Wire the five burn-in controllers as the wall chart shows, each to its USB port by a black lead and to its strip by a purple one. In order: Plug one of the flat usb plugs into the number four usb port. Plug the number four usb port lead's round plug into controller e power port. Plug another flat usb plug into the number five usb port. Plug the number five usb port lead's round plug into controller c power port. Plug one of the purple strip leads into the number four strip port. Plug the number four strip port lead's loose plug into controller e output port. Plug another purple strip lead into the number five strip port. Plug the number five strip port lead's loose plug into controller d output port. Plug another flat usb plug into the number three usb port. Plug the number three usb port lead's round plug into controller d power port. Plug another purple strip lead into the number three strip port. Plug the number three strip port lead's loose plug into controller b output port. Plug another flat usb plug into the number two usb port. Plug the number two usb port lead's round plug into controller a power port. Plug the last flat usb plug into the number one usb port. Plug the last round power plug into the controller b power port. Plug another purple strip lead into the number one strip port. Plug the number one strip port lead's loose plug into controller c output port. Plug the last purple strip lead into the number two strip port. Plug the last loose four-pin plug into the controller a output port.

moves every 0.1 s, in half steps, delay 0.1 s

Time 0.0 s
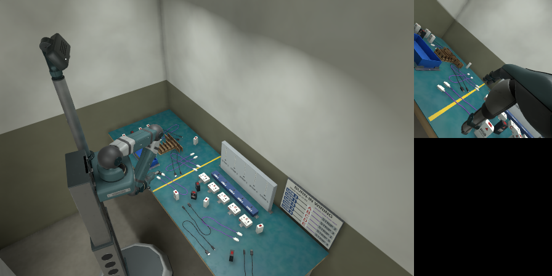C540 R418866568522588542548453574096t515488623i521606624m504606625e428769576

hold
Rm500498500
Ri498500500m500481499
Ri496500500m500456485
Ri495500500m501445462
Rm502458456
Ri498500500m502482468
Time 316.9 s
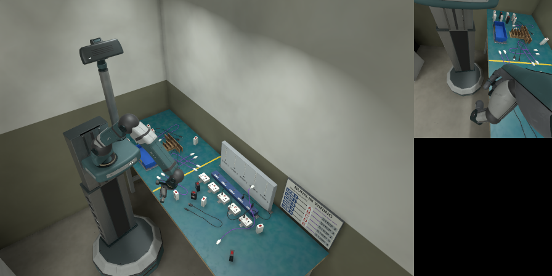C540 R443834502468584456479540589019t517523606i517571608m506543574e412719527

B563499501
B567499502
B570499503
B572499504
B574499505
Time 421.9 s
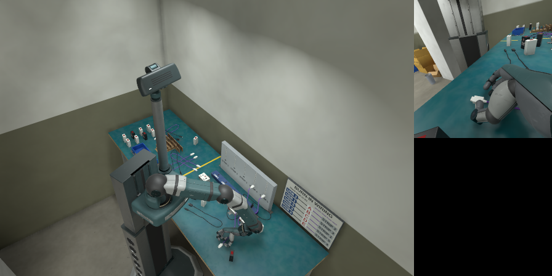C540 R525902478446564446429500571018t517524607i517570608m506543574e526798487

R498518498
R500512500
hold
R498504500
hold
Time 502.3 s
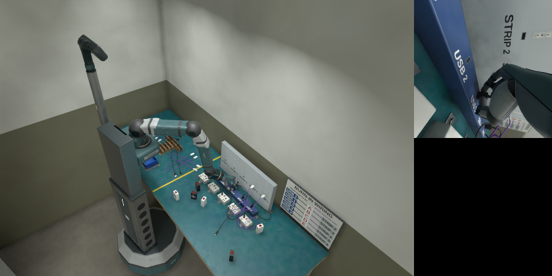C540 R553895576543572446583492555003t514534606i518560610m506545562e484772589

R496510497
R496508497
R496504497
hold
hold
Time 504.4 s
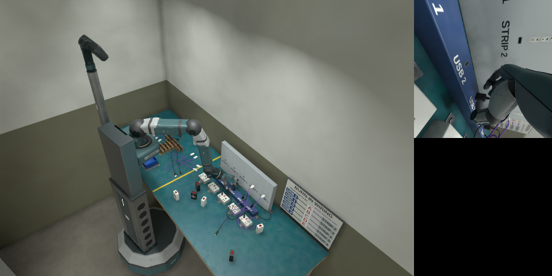C540 R551892578543573447582493556019t517523606i517571607m506543575e483768590

R488480512500498500500
R493478507
R498470502
R500452500
R500432500
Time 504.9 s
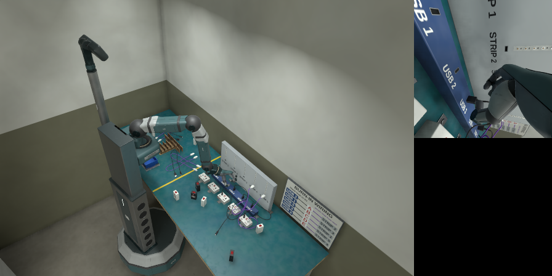C540 R549887581544573447581492557019t517523606i517571607m506543575e482762591

R500412500
R500398498
R500392498
R500392500
R495398507498498502500
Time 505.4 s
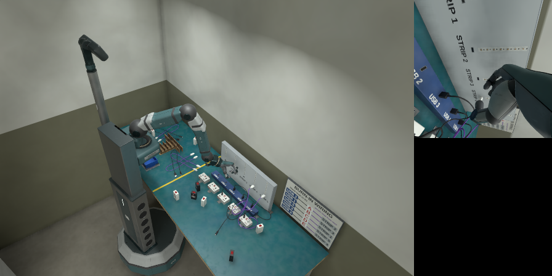C540 R549861581544573447581492558019t517523606i517571607m506543575e472737592

R489410516497494506500
R480428533494490511500
R469446550491484515500
R459464562489478518500
R454476569489476520500
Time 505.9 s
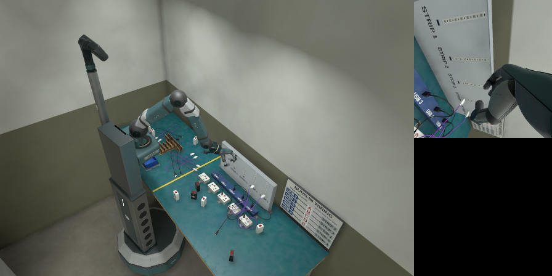C540 R545842587543574448577500564019t517523606i517571607m506543575e462722596

R454486571488474522500
R456490570488474522500
R458494568487474520500
R460496568487472520500
R463496567487472520500
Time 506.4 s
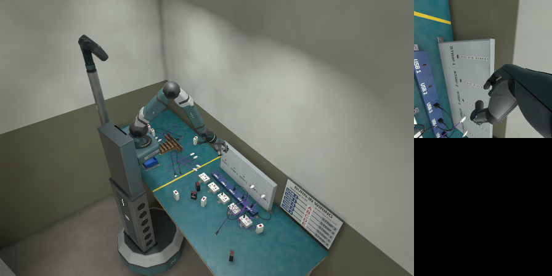C540 R532838607542575449556523580019t517523606i517571607m506543575e452713605

R465496565489472520500
R467500563489472520500
R469504562487472520500
R472508560487472520500
R474510561487472518500
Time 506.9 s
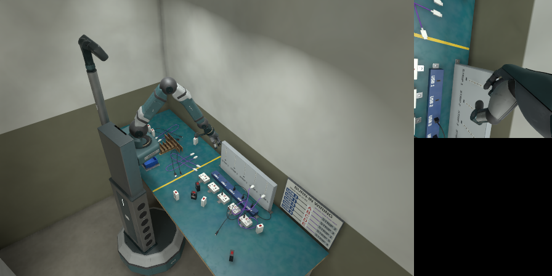C540 R523838623541577451528541587019t517523606i517571607m506543575e448711612

R476508561487472518500
R481504564487472518500
R487502565487472518500
R489500565487470516500
R484496562487470516500
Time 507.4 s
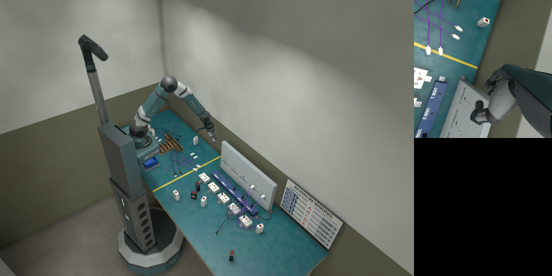C540 R518839639541578452498553585019t517523606i517571607m506543575e449714620

R474496559487472518500
R465496553487472516500
R459496550487470516500
R454494545487470516500
R452496543487472516500
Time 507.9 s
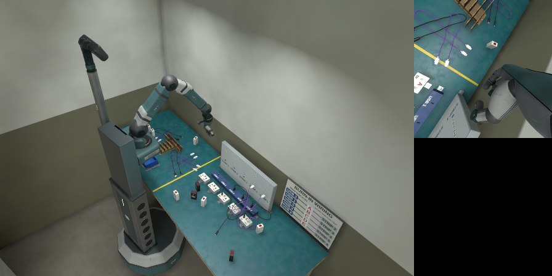C540 R511838653542579455467560573019t517523606i517571607m506543575e447716627

R453496541487472516500
R451496539487470516500
R451496539487470516500
R449496536487470516500
R450496532487470518500
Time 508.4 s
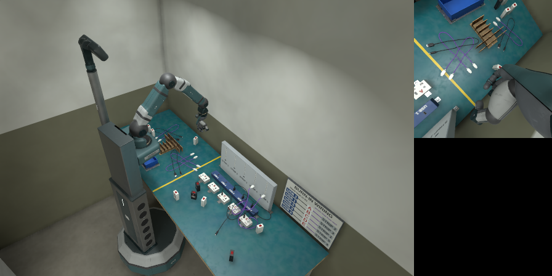C540 R498837663542580458441560554019t517523606i517571607m506543575e444717634

R450494530487470516500
R451496528487472516500
R449496526487472516500
R449496524487470518500
R450496522487470518500
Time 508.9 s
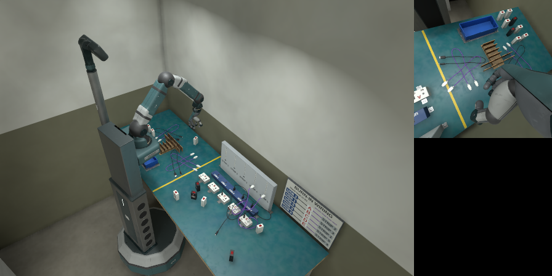C540 R484836672541582460421554528019t517523606i517571607m506543575e440719642

R450496522487472516500
R450496520487472516500
R455496515489474516500
R464496512490478513500
R474498508492486509500
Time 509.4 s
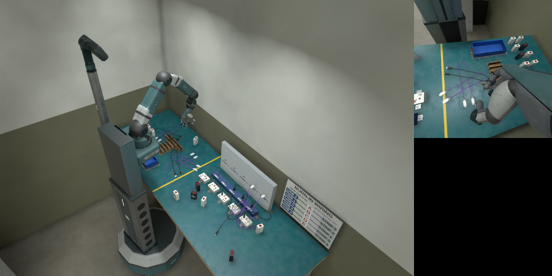C540 R471835677539583461410543501019t517523606i517571607m506543575e436721648

R483500503495490507500
hold
hold
hold
hold
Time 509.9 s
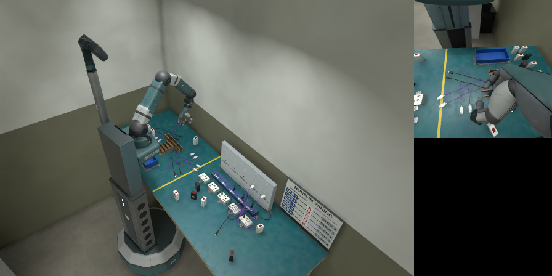C540 R468835678538584461408539494019t517523606i517571607m506543575e436722649

hold
B494500494
B484500485
B471501473
B460501462
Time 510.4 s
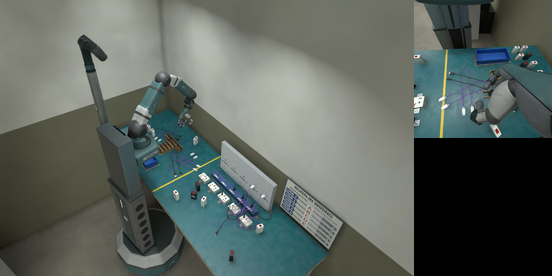C540 R468835673537584460408539497019t517523606i517571607m506543575e435722647

B451502453
R500498498 B443503446
B437503440
B433504438
B432504436
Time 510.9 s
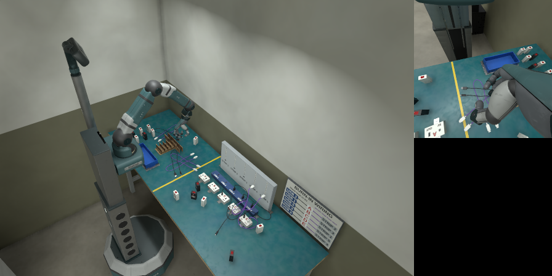C540 R459834633528584453409539517019t517523606i517571607m506543575e421722613

B433504437
B436504441
B440503445
B448502453
B458502461
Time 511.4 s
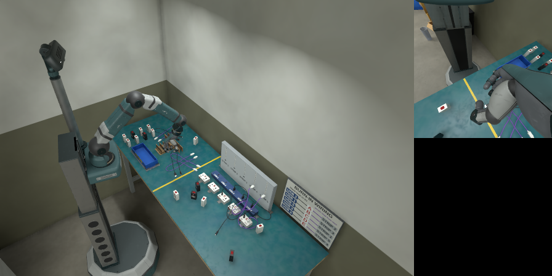C540 R442834597518584449415539535019t517523606i517571607m506543575e401722585

B468501469
B479501481
B491501492
R499502504 B500501493
R501502504 B505500486
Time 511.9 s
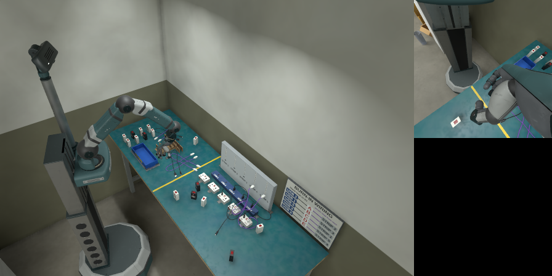C540 R436834587514584447418539541019t517523606i517571607m506543575e394722578

B508500474
B511500463
R503500496 B514500453
B517500444
B520499436
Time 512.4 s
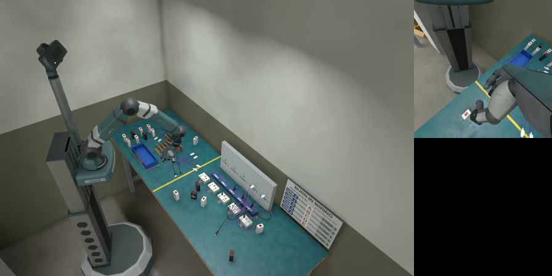C540 R446834573507584446424539551019t517523606i517571607m506543575e403722569

R500500498 B522499429
R501500496 B523499424
B524499420
B525498416
B526498413
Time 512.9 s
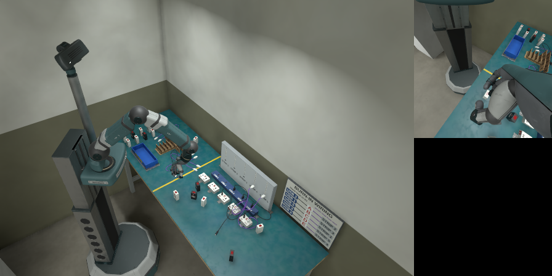C540 R460834540492584446440539570019t517523606i517571607m506543575e418722548

B526498413
B525498415
B525498418
B524498422
B522498428
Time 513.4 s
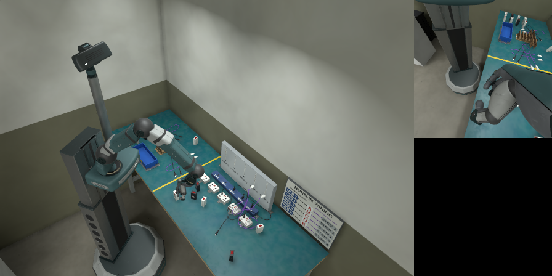C540 R465835502476584451463539584019t517523606i517571607m506543575e427722522

B520498434
B518499443
B515499452
R499500504 B512499462
B509499472
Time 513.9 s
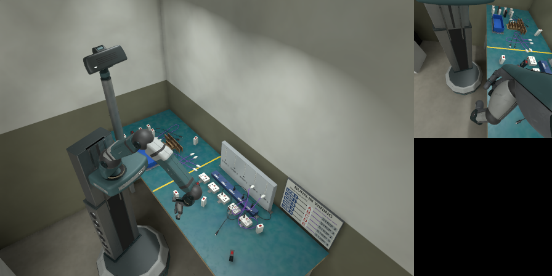C540 R462835476467584457481539590019t517523606i517571607m506543575e429722504

B505499483
R501498504 B503499493
B506499500
B515500505
B526500508
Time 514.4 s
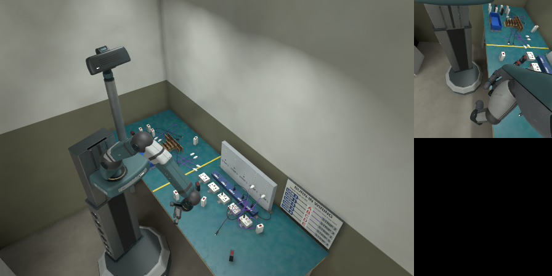C540 R463834472466584457484539590019t517523606i517571607m506543575e431722500

B538500510
B547500511
B555500514
B562501516
B566501517
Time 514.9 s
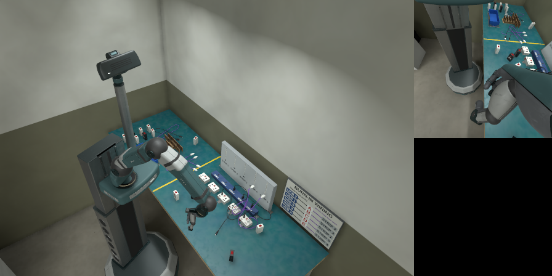C540 R486834461468584456480539590019t517523606i517571607m506543575e453722488

B569501516
B569501515
B568501515
B564501514
B559501513
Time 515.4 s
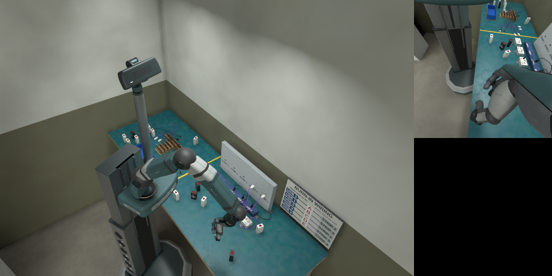C540 R517835448470584454475539589019t517523606i517571607m506543575e479722475

B552500512
B544500509
B534500508
B523500506
B511500503
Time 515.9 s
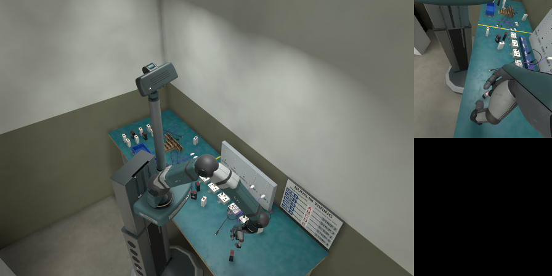C540 R540835440472584453472539588019t517523606i517571607m506543575e504722464

hold
hold
hold
hold
hold
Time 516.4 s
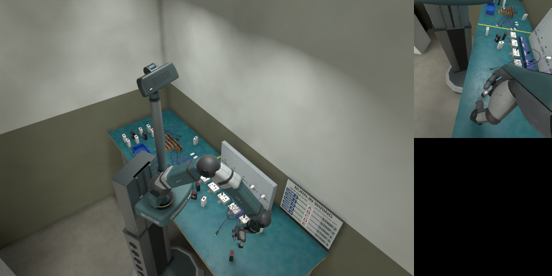C540 R541834440472584453472539587019t517523606i517571607m506543575e505722463

hold
hold
hold
R500506510502498502500t500502500i500498500
R502512523501494504500t500503499i500496499m500500499
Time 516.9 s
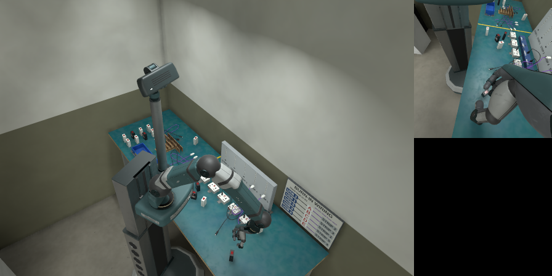C540 R540835440472584453471539587018t517524606i517570607m506543575e505722464

R505522541503488509500t500501500i500499500
R505532558504484513500t501506498i501495498m500500498
R502542575505480517500t500500501i500501501m500500501
R498548587505476521500i500501501m500500501
R493552590505474521500t500497501
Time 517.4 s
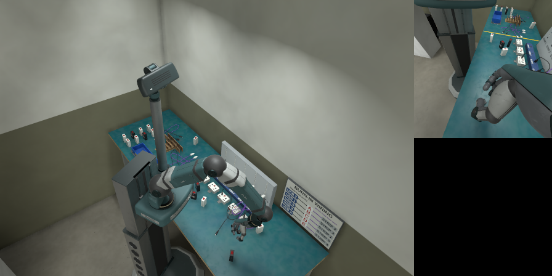C540 R541844457468582451453531583014t517527606i517568608m506543574e514730472

R490554587505474521500
R486554587502474523500
R480554584502474523500
R474554583500474522500
R471556580500474522500
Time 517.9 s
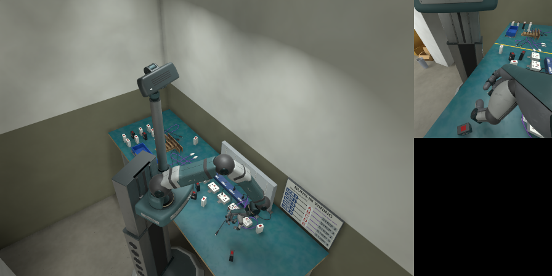C540 R537858481465575445429518569016t517525606i517569608m506543574e524745489

R467556578498474522500
R466554573498474522500
R465556565497476520500
R466560557497478518500
R471564542498482514500
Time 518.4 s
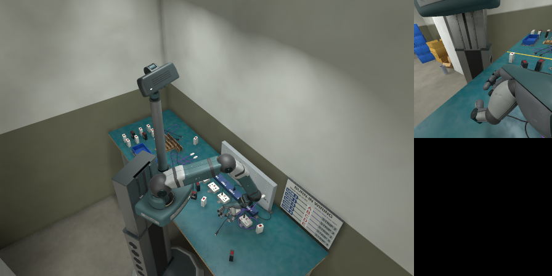C540 R528872500465567434413504550016t517525606i517569608m506543574e527764509

R479568527498488510500
R488572512499494506500
R495574503
R500568500
R500558500
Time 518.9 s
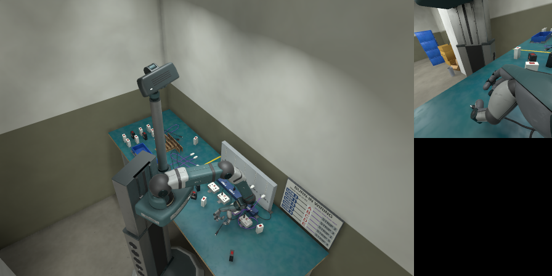C540 R525891503465564431411500545016t517525606i517569608m506543574e527784514

R500542500
R500526500
R500512500
hold
hold
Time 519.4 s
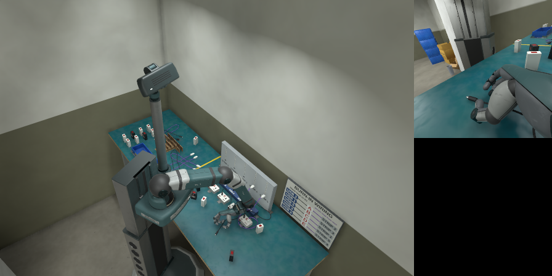C540 R525897503466564431410500545016t517525606i517569608m506543574e526790514

hold
R495502495
R489508490500502500500
R483514483500504500500
R476518476500506500500
R476520476
R479520480500504500500
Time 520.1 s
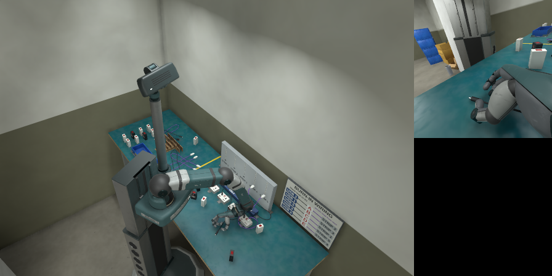C540 R522900500464564432412500547016t517525606i517569608m506543574e527791512

R486522488
R493522495
R498516498
R500512500
R500506500500500498500
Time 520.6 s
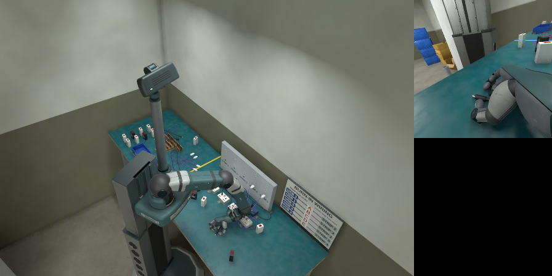C540 R518905497462564433413500549016t517525606i517569608m506543574e527795510

hold
hold
Rt500505500i500495500
hold
Ri500495500
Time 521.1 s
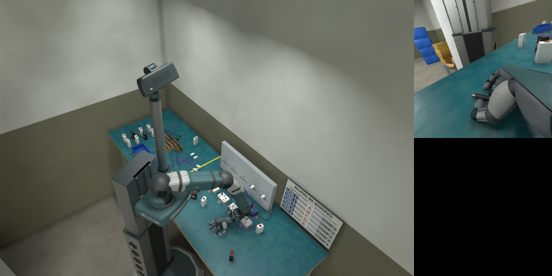C540 R518906497463565433413500549012t518528606i518566608m506543575e527795509

Ri500495500
Ri501495500
Rt500502500i501495500
Rt500503500i501495500
Rt500503500i500495500
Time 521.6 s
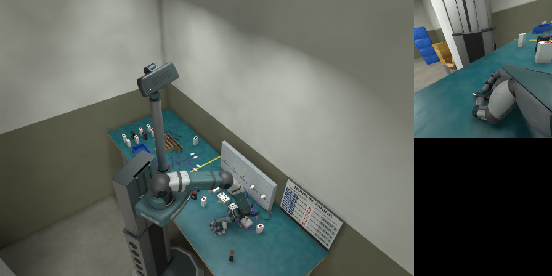C540 R518906497463565434413500549005t518531607i519559608m506544575e527794509

Rt500504500i500495500
Ri500495500
Rt500499499i500499499
Rt500501498i501497498m500500498
Rt500504497i501496497m500500497
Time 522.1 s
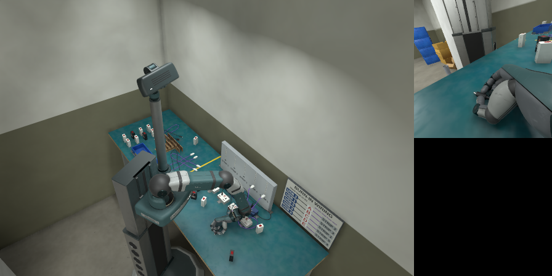C540 R518906497463565434413500549003t518532606i519556608m506544574e527794509

Rt500506497i501495497
Rt500505498i501495497m501500497
Rt500505498i501494497m501500497
hold
Rm500500497
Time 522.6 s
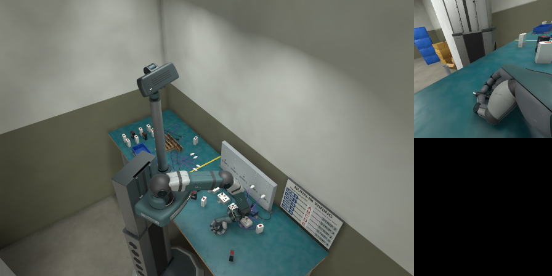C540 R518905497463565434413499549001t518535606i519556608m506545571e527794509

Rt500505498m500500497
hold
hold
Ri501493497m500500497
hold
